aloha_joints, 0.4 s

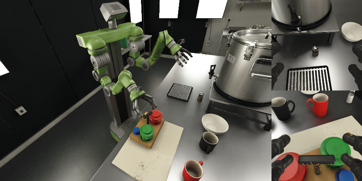R joints 2 -28 70 97 27 -101 124, 575 -229 207, 82 -9 -57, -11 -99 0, 80, tips 18 -48 146, 18 48 147, -18 48 147, -18 -48 146. L joints 8 -21 96 81 48 -131 139, 543 260 339, 78 11 -61, 14 -99 1, 110, tips 18 63 147, 18 -63 147, -18 -63 147, -18 63 147. Torso joints 707. Base. Camera 913 -609 751, -60 53 -60, 70 71 -8
[0.132, -0.360, 1.672, 1.420, 0.830, -2.295, 2.419, 0.87, 0.018, 0.063, 0.147, 0.018, -0.063, 0.147, -0.018, -0.063, 0.147, -0.018, 0.063, 0.147, 0.029, -0.487, 1.218, 1.696, 0.474, -1.761, 2.166, 0.64, 0.018, -0.048, 0.146, 0.018, 0.048, 0.147, -0.018, 0.048, 0.147, -0.018, -0.048, 0.146, 0.707, 0.000, 0.000, 0.000]

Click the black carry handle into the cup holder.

[0.132, -0.360, 1.672, 1.420, 0.831, -2.295, 2.419, 0.88, 0.018, 0.063, 0.147, 0.018, -0.063, 0.146, -0.018, -0.063, 0.146, -0.018, 0.063, 0.147, 0.029, -0.484, 1.225, 1.692, 0.478, -1.768, 2.169, 0.63, 0.018, -0.048, 0.146, 0.018, 0.048, 0.147, -0.018, 0.049, 0.146, -0.018, -0.049, 0.146, 0.707, 0.000, 0.000, 0.000]
